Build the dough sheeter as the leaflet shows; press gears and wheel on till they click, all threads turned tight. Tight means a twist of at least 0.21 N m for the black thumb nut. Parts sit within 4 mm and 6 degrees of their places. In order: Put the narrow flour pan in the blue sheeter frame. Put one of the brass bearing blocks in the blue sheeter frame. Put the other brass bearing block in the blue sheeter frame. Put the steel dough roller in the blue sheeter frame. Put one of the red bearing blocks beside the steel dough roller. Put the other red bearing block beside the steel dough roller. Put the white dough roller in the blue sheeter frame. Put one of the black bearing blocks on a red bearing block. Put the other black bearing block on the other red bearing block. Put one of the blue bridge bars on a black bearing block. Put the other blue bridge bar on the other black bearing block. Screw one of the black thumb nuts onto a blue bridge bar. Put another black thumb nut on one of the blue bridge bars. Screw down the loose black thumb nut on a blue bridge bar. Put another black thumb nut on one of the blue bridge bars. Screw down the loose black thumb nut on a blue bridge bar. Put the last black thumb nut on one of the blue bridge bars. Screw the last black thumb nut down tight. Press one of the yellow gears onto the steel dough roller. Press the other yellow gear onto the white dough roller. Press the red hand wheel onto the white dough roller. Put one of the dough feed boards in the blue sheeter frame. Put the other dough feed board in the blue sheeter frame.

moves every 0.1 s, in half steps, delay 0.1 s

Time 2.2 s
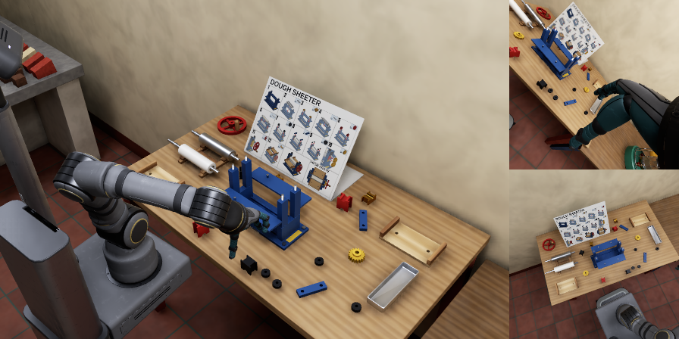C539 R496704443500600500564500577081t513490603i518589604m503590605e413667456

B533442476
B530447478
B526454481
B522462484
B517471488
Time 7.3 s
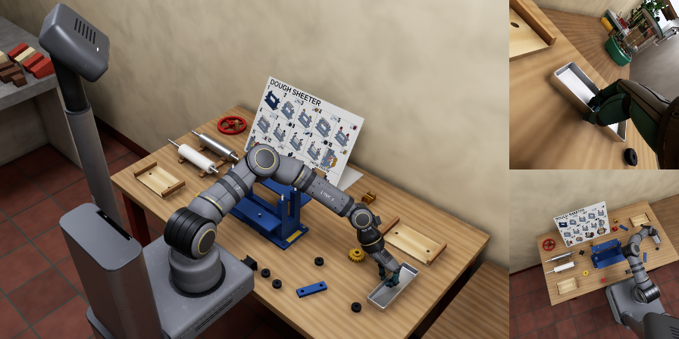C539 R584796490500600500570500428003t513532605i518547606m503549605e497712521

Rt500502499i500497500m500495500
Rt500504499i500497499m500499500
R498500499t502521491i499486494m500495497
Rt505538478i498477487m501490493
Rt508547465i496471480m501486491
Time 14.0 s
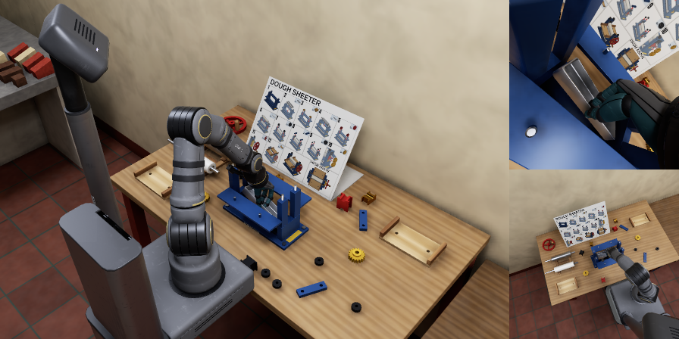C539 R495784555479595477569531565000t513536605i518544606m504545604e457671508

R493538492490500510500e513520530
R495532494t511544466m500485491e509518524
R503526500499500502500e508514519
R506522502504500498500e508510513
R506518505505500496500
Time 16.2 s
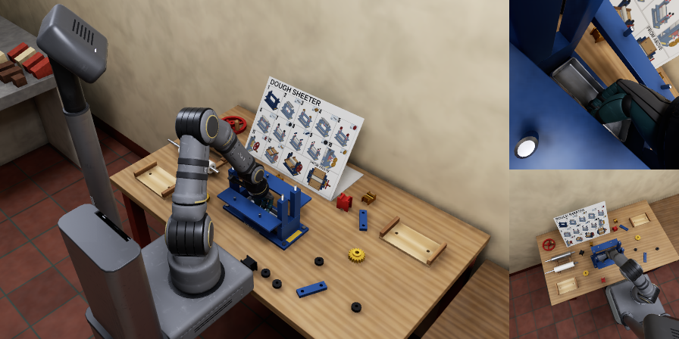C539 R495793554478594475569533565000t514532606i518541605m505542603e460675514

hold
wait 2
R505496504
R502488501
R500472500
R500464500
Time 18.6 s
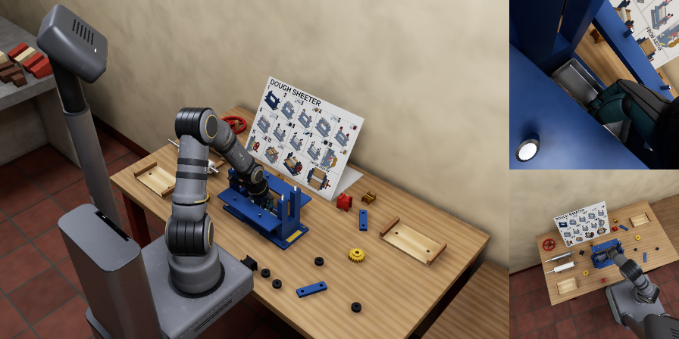C539 R495792554478595476569532565000t512531605i517540604m504542603e459675513

R501464498
R496478495496500505500m501488493
R493500492495500506500
R498518496498500503500i497471480m501487491
R505522504501500498500
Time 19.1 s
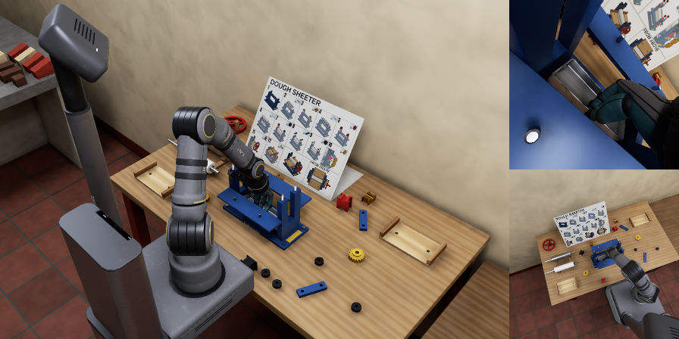C539 R494790554475593473568536564000t512533605i518541605m504542604e459674512

R510518507505500496500
R510516507
R508514506
R507512508
R507508508500500500500
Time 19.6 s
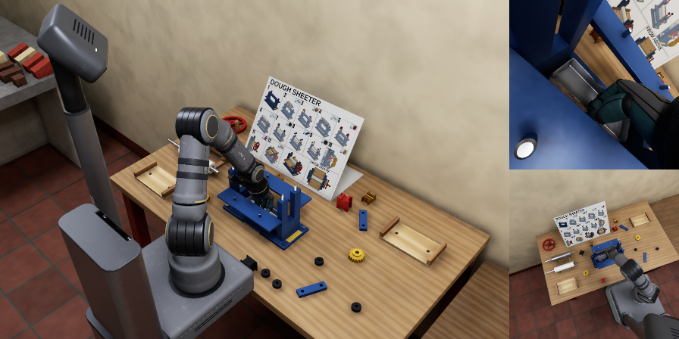C539 R495792554477594476569533565000t512531605i517540605m504542603e460675514

R507506508
hold
hold
R500504500i497473481m501489494
R496502495t505540478i498479487m500492496
R495502494t501515495i499492496m500497498
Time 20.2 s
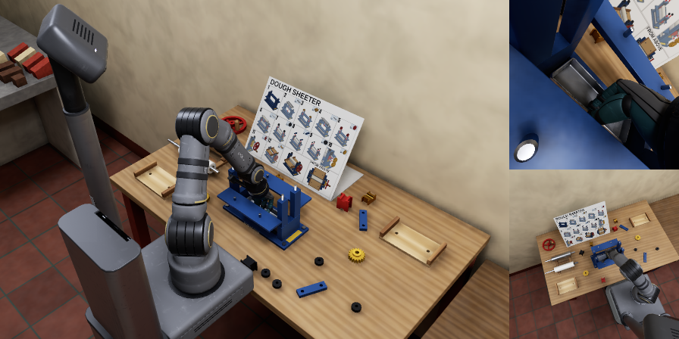C539 R495793554478595476569532565000t512531605i517540605m504542603e460675513

Rt500499500i500500499m500500499
Rt500498500i500500499m499501499
R500498497t500498500i501501500m500502500
Rt500499499i500502500m500503500
Rt500495499i500507500m500506501
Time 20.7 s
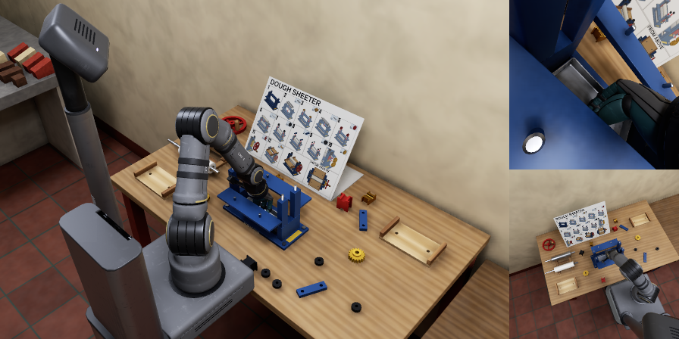C539 R494793554477594475569533565003t512528606i517543605m504544602e460675513

Rt501497499i500508500m500506502
Rt501499499
R502492501t500502500
R505478504i500501501m500501501
R506464505501500498500t500502500
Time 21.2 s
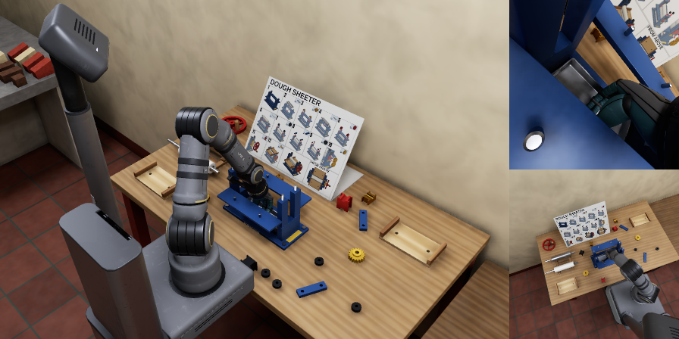C539 R494792554477594475569533564011t513526605i517551605m504550604e459674513

R508454506502500497500m500501501
R506446505506500495500
R508438506508500493500
R506428505509498492500t500495500i500505500m500505500
R506416505509496492500t500490500i500511500m500511500
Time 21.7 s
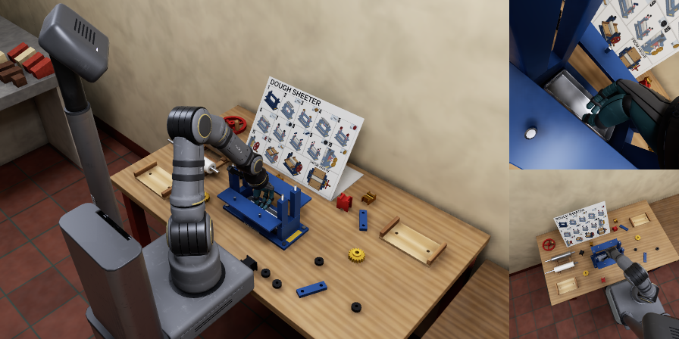C539 R496780555481596479570528566012t513527605i517551606m504551605e455669505

R511408518510486493500t500486500i500515500m500514500
R519408542512470497500
R527418573514450501500
R530436603518432503500
R528458622520420503500
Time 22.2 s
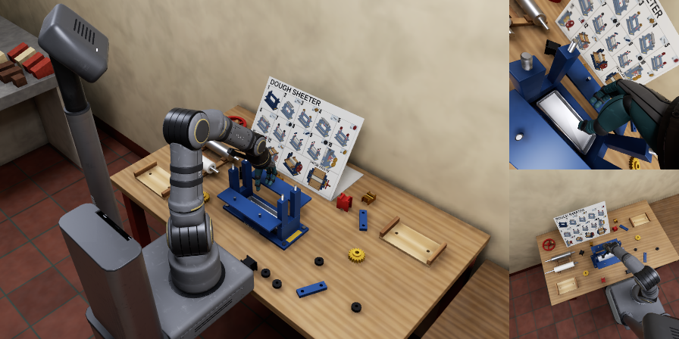C539 R499763565487598484552520583039t513514605i517566606m504565605e458666497

R523480628523414503500
R522504627523412500500e577556571
R521526621521410499500
R525554612520412497500
R529580600518412496500
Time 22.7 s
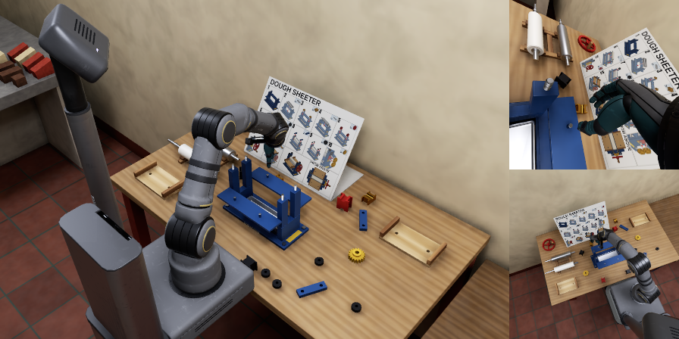C539 R504763592495600492492507599040t513513605i517566606m504565605e474678512

R531602579515420497500
R524610554514432495500
R517604531510450497500
R510586513507470498500
R505560504504484498500
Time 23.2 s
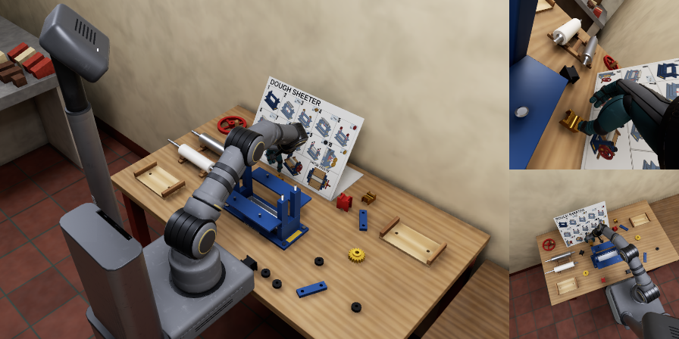C539 R509784603500600499449501586040t513513605i517566606m504565605e488702523

R502532501
R500514500
hold
hold
hold
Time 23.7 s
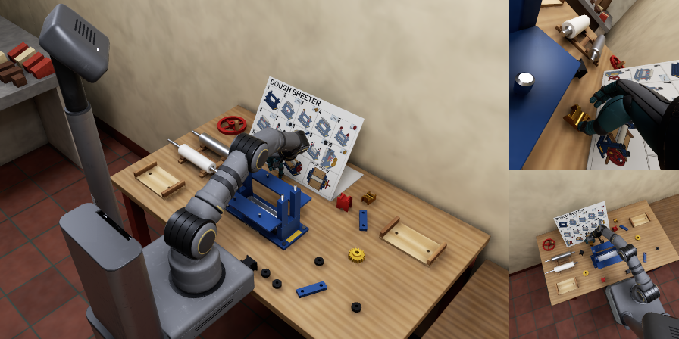C539 R509788604500600500447500585040t513513605i517566606m504565605e489705524

R500516497
R498534499
R500546497
R501544498t500504500i500497500m500497500
R501530498t500506500i500494500m500495500
R498516499m500495500
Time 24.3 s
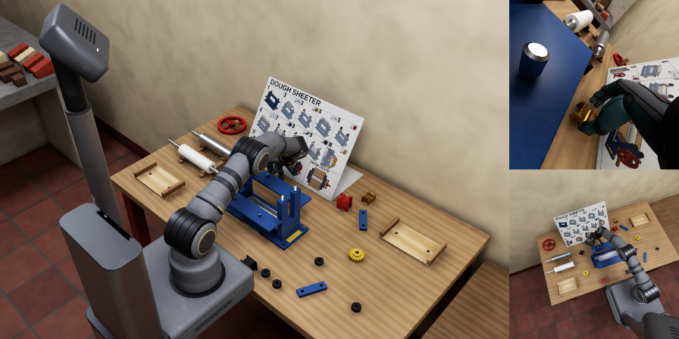C539 R509795603500600500447500585037t513515605i517565606m504564605e490710525

Rt500505500i500494500m500495500
Rt500499500i500494500m500495500
Ri500494500m500495500
Ri500498500m500494500
Rt501508499i500497499m500499499
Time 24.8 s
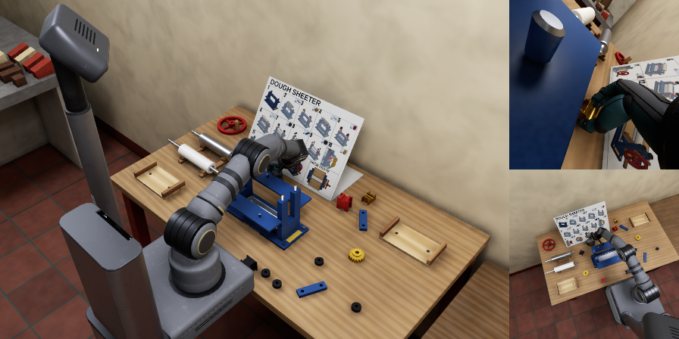C539 R509796604500600500447500585028t512516605i517556606m504557606e490710525

Rt501516497i500494498m500499499
Rt502521495i500490497m500499498
R501494498t501518495m500496498
R501470498i500488496m500494498
R500440497500498500500
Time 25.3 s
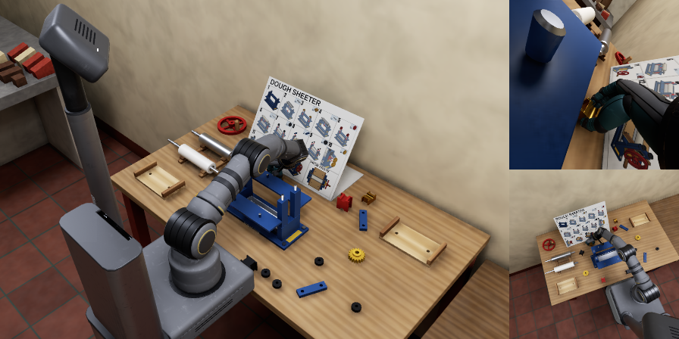C539 R509796603500600500447500585024t513520604i518557606m504557605e490709525

R493400492500496500500
R484370485499492502500
R474350475499488502500e467402467
R464342468499484502500e459402461
R457342460500482500500
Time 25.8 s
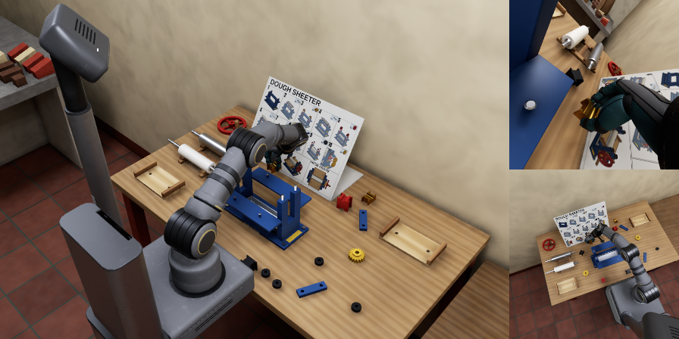C539 R506774601500600500443500582024t512520604i518556605m504557605e486692519

R450348454500482500500
R434364438500482500500
R418388423499482502500
R404428412499484502500t503517496
R403464409499486502500
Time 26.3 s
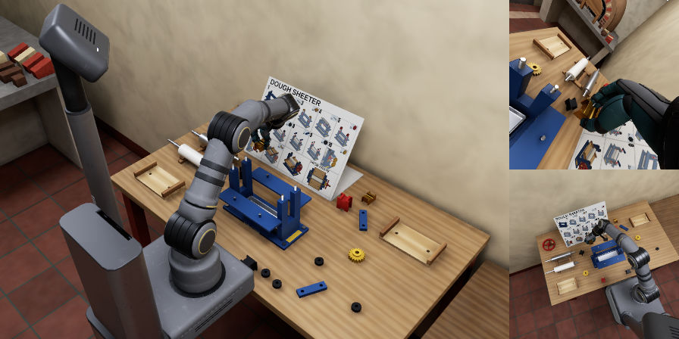C539 R493746589500600500433500574024t512520604i518556605m504557605e475673505

R418498423
R439520441499494502500
R467536467499496502500
R487542485
R496532495
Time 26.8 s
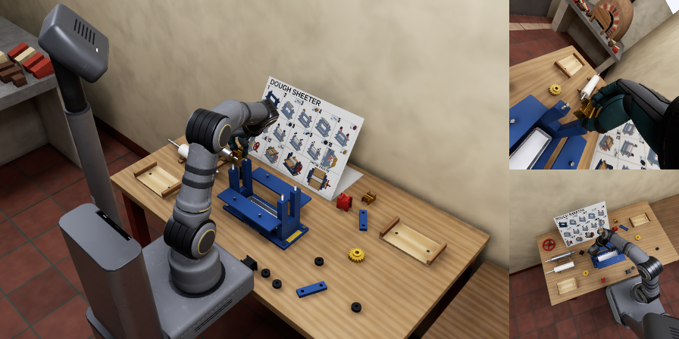C539 R479747576500600500429500570024t513520604i518556605m504556605e469667497

R501518498
hold
hold
hold
R500500500
R501504498500500497500
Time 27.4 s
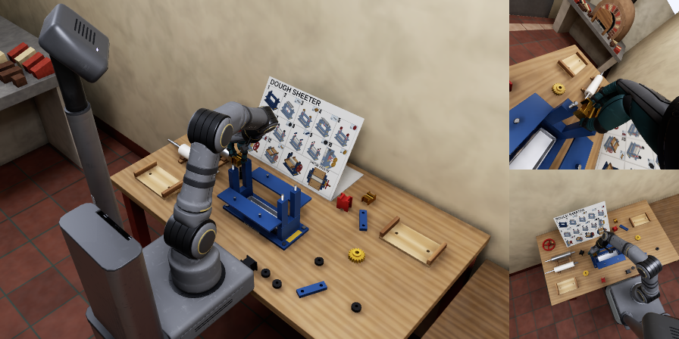C539 R479750576500600500429500570024t513520604i518556605m504556605e469668498

R501508498
R504512498
R504512498500500497500
R503512500
R501512498
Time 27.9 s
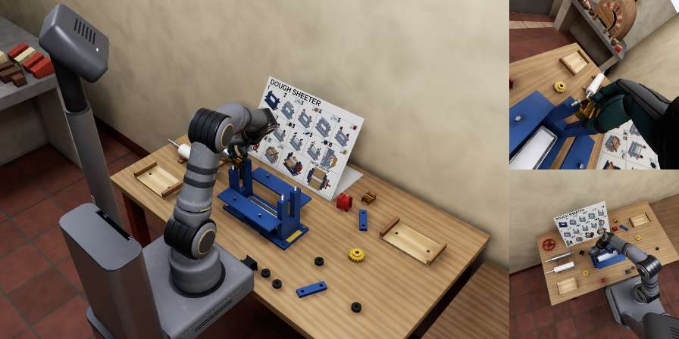C539 R479753576502600500429501570024t513520604i518556605m504556605e469668498

R501510498
R501508498
hold
hold
hold
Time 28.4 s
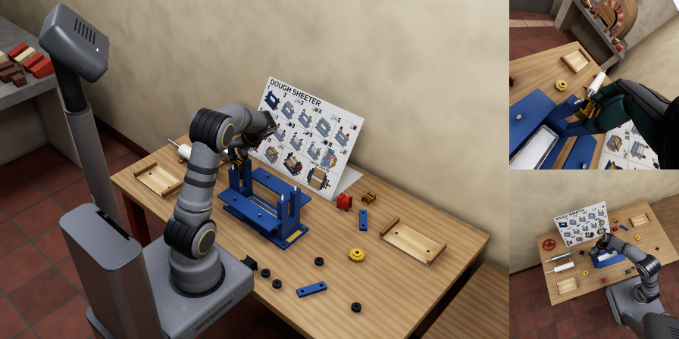C539 R479755576502600500429502570024t513520604i518556605m504556605e470668499

R503518500
R503540500
R501560498
R500568500
R500568500
R501566498
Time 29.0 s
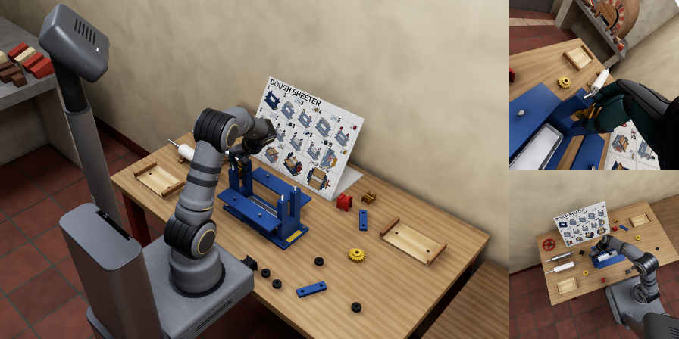C539 R479764576502600499428502570024t513520604i518556605m504556605e474672503

R501554498
R501542498
R501524498
Re498504509
hold
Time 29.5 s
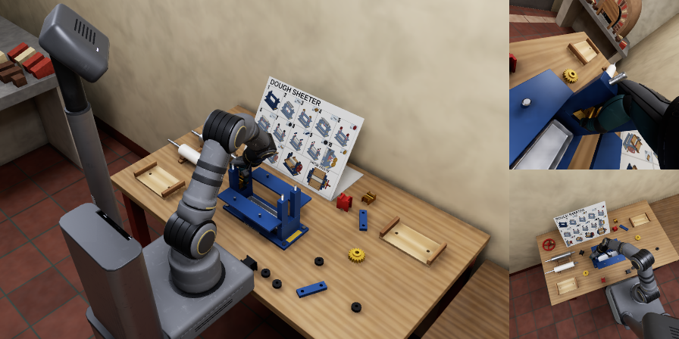C539 R479774576502600500429502570024t513519605i518556605m504556605e477675506

hold
hold
hold
Rt501509498i499494498m500498499
R501494498t500501500i500499500m500499500
R501472498t500499500i500501500m500501500
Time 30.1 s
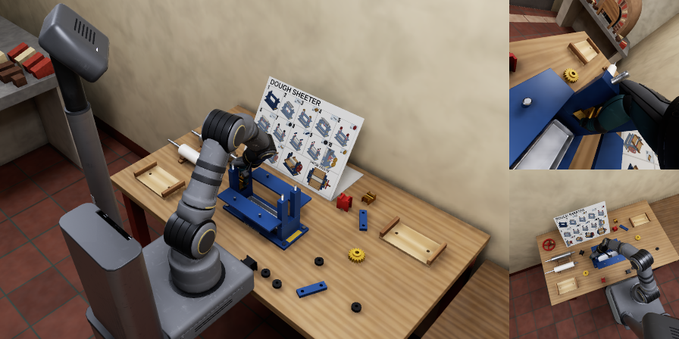C539 R479774576502600499429502570025t513519605i518556605m504557605e476675507

R503444500t500498500i500502500m500502500
R502408501t500498500i500502500m500503500
R500384500t500496500i500505500m500505500
R500374500t500495500i500508500m500507500
R501380498m500506500
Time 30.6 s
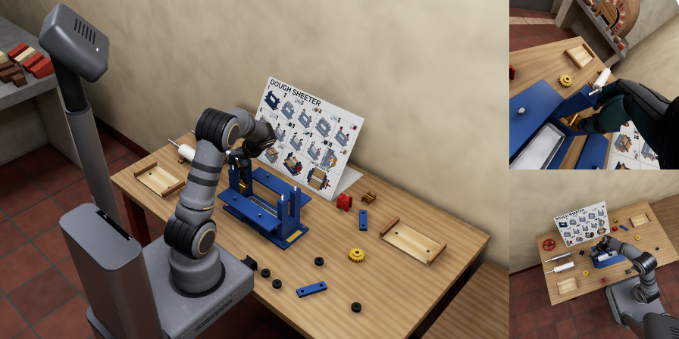C539 R479759576502600500429502570032t513516605i518560605m504561605e470669500

R501400498
R501424498
R501454498
hold
hold
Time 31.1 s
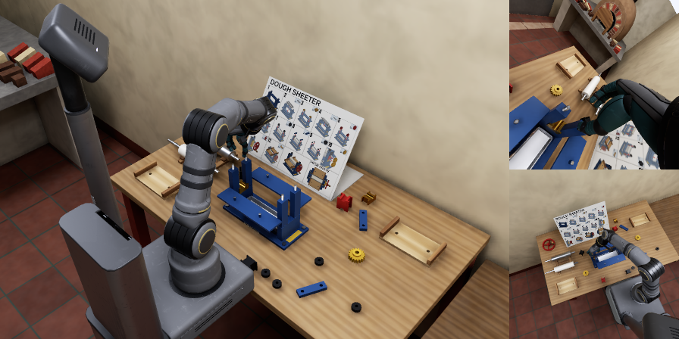C539 R479742576502600500429502570041t513513605i518566605m504566605e467666495

hold
hold
B502498500
B510490500
B520480501
B531469501
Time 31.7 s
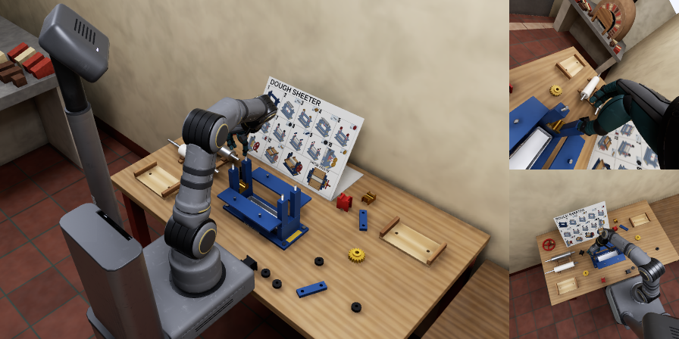C539 R481741576502600500428502570041t513513605i518566605m504566605e472666495

B538461501
B543456501
B544455501
B543457501
B537462501
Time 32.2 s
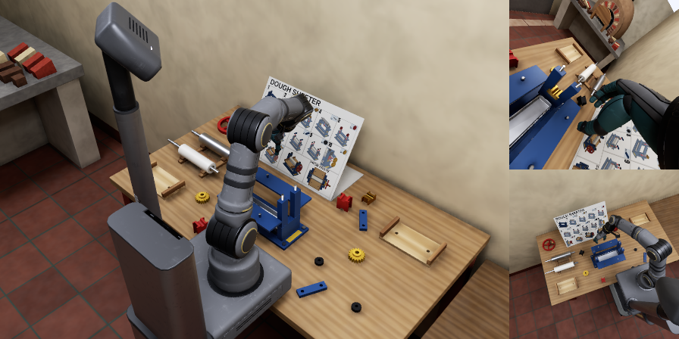C539 R510742576502600500428502570041t513513605i518566605m504566605e501666495

B530470501
B519480501
B509491500
hold
hold
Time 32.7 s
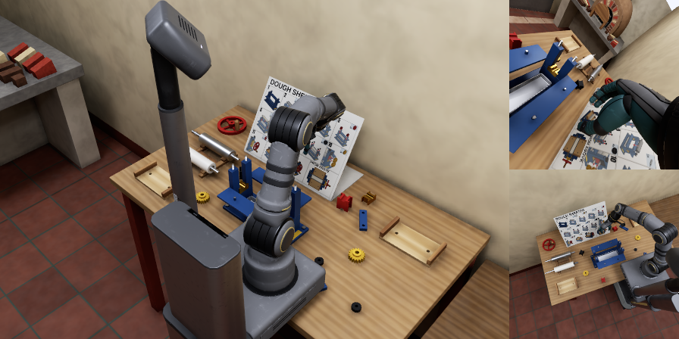C539 R526742576502600500428501569041t513513605i518566605m504566605e514666495

hold
hold
R524514498
R547530498
R582550495500502500500
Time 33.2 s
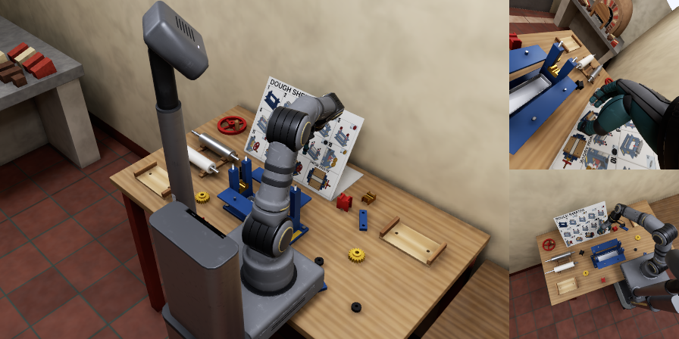C539 R527743576502600500428502569041t513513605i518566605m504566605e515667496

R606560490
R623566483502504501500
R631566479502504501500
R636566480502504501500
R633570483500504500500
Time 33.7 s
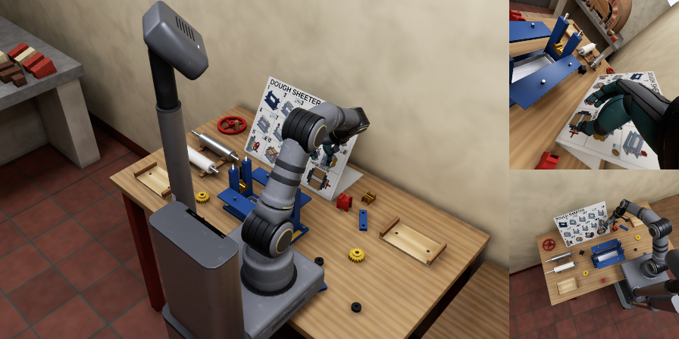C539 R550755574501600500429501571041t513513605i518566605m504566605e528675503

R629580492499504502500
R622588502500504500500
R610596514502504501500
R597598521
R579590525
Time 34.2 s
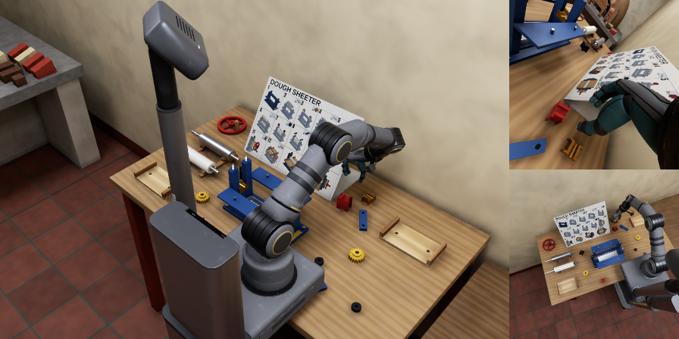C539 R575773574500600500431500573041t513513605i518566605m504566605e545695510

R559578525501502498500
R538560519
R522546511
R509528504
R503514502
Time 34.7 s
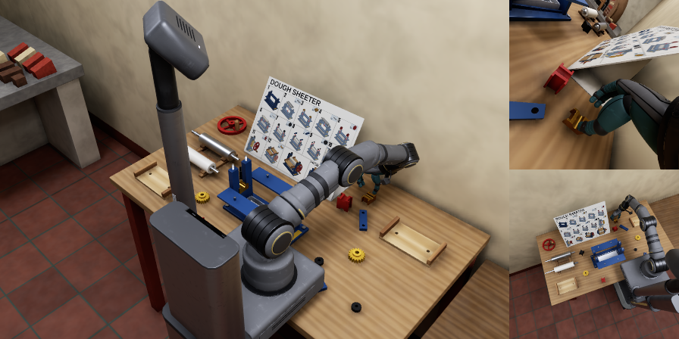C539 R585787578500600500432500573041t513513605i518566605m504566605e550712514

R500506500
hold
hold
hold
hold
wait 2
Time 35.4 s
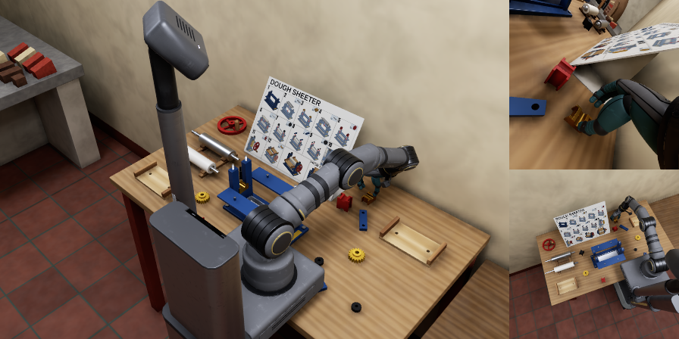C539 R585789578500600500432500573041t513513605i518566605m504566605e550712514

R498498499
hold
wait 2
R504516498
R505532496499500502500
R504544498
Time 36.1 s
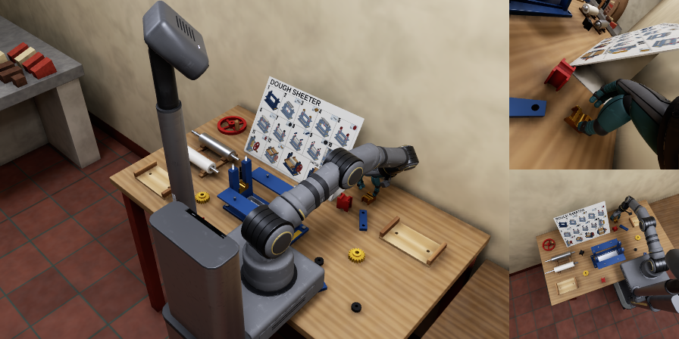C539 R585790578500600500432500573041t513513605i518566605m504566605e551714514

R503540500t500504500i499497500m500497500
R500528500t500506500i499495500m500495500
Rt500506500
Rt500505500i500495500m500495500
Rt500499500i500495500m500495500
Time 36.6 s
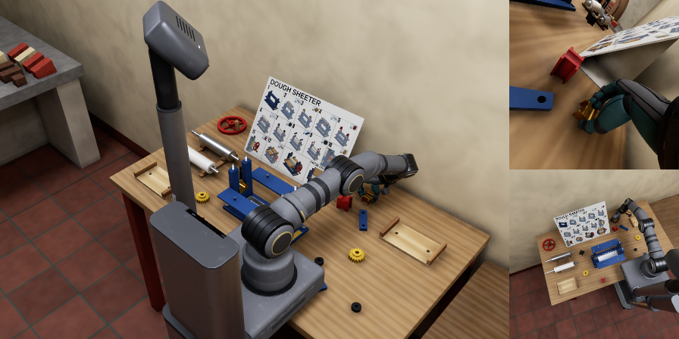C539 R586796577499600500432500573032t513517605i517561605m504561605e551718514

Ri500495500m500495500
Ri500495500m500495500
Ri500495500m500495500
Ri500495500m500495500
R500498497t500505499i500499499m500500499
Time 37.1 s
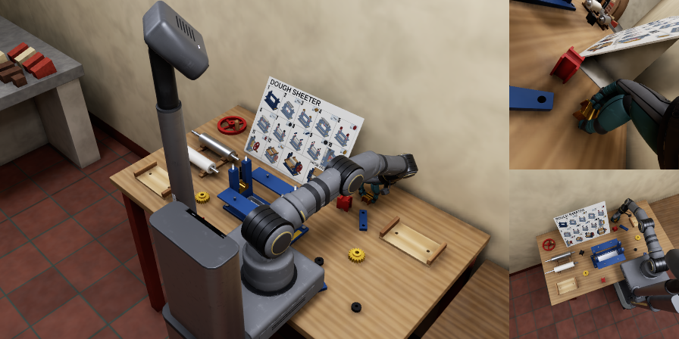C539 R586796578499600500432500573027t513515605i517555605m504555606e551718514

Rt501513498i500496499m500499499
Rt501519496i500493497m500497498
Rt501518496i500491497m500495498
R498486499t501517496i500488497m500493498
R496464495
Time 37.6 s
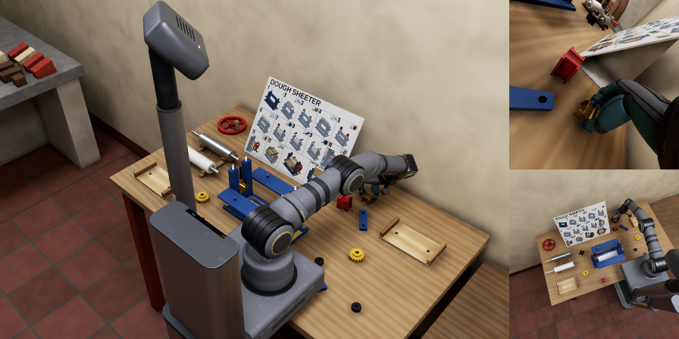C539 R586796577500600500432500573024t513519604i518555605m504555605e551718514

R486442482i499489497
R469430461e477392480
R454426442
R444426432
R447432434
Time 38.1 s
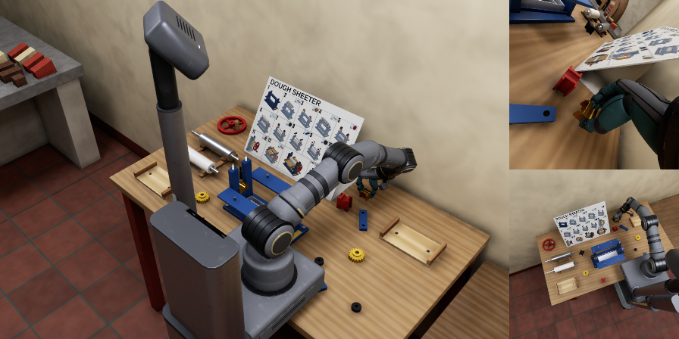C539 R580785571500600500432500573024t513518605i517555605m504555605e547697510

R456444446
R471462463
R484480478
hold
hold
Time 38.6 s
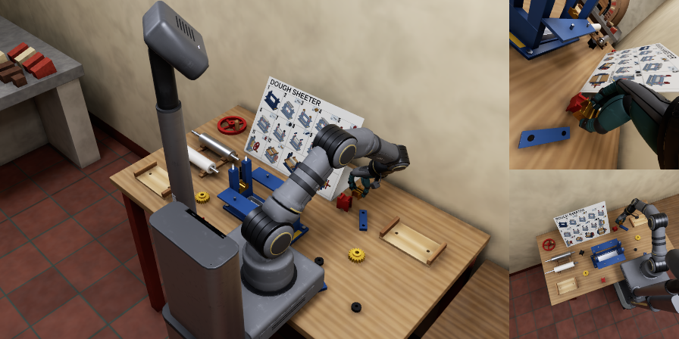C539 R573776562500600500432500573024t513518605i517554605m504555605e542686504

hold
hold
B499503500
R500498500 B495513500
B489526500
B483540500
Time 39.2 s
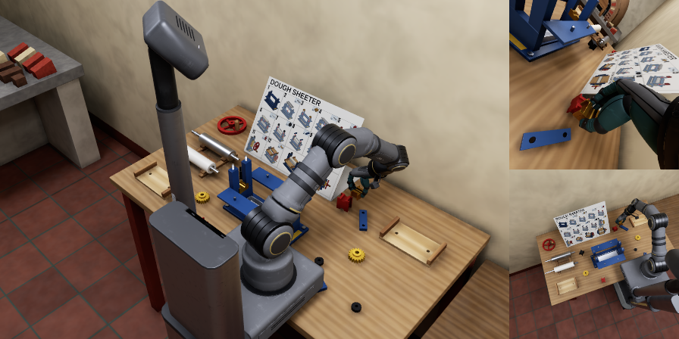C539 R571776563499600500432499573024t513518605i517554605m504555605e537686506

B479550500
B477557500
B476559501
B476558501
B478553500
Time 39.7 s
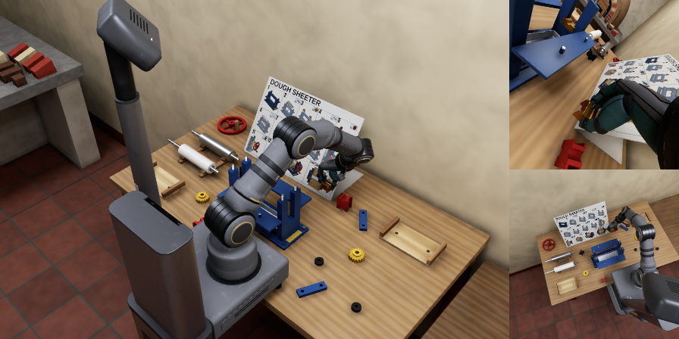C539 R543776574499600500432500573024t513518605i517554605m504555605e510686517

B482544500
B487532500
B492518500
hold
hold
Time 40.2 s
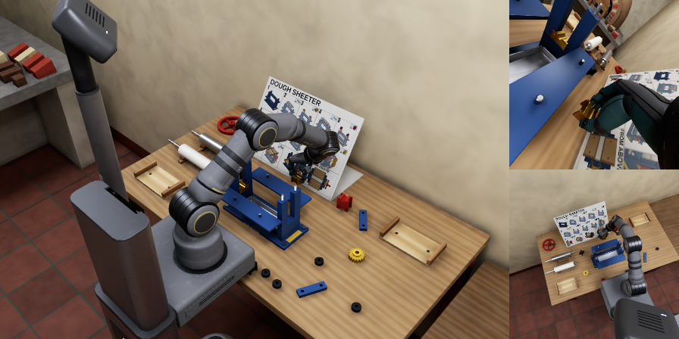C539 R526776581500600500432500573024t513518605i517554605m504555605e495686523

hold
hold
hold
hold
hold
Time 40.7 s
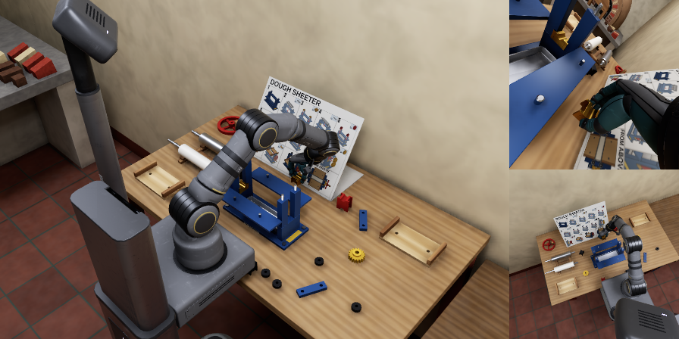C539 R526776581499600500432500573024t513518605i517554605m504555605e495686523

R503472492
R506444482
R505406464500498500500
R501384446
R491374426500496500500
R482378408500496500500
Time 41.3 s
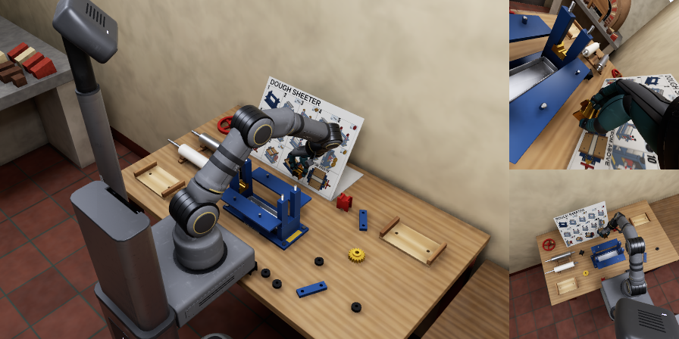C539 R527761575500600500431500573024t513518605i517554605m504555605e489677516

R469396389500494500500
R462418375500494500500
R457450372
R458478377499496502500
R465506403
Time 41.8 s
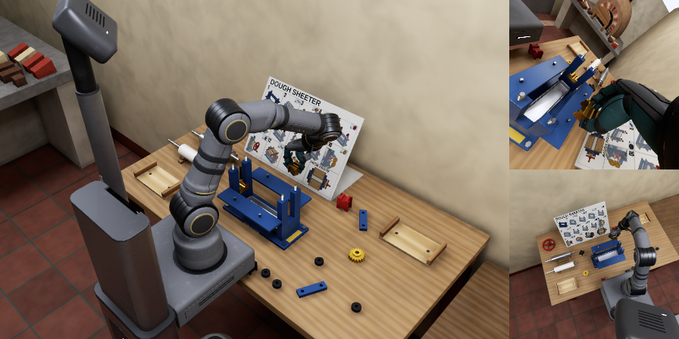C539 R520743551501600501429500571024t513518605i517554605m504555605e475665502

R476524429
R487538460
R496542482
R499534494
hold
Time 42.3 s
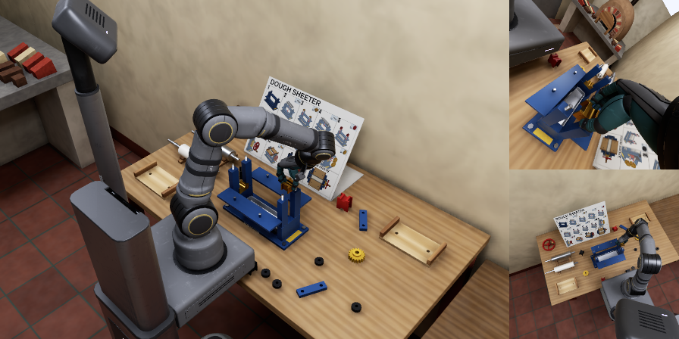C539 R516749539500600500428500570024t513518605i517554605m504555605e473664500

R500506500
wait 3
R502498501
hold
hold
R503502500
R503506500500498500500
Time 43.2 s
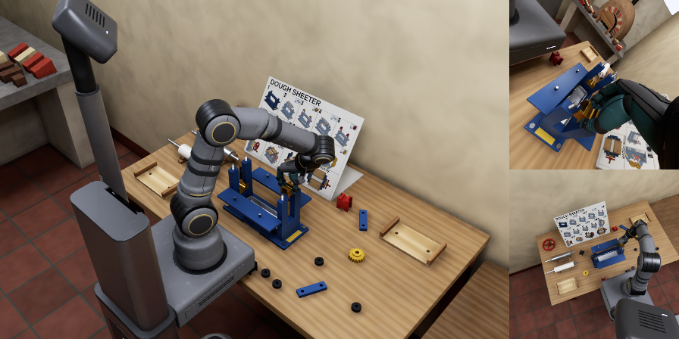C539 R516750540500600500428500570024t513518605i517554605m504555605e474665500

R503510500500496503500
R503512500
R503512500
R500512500
R500512500
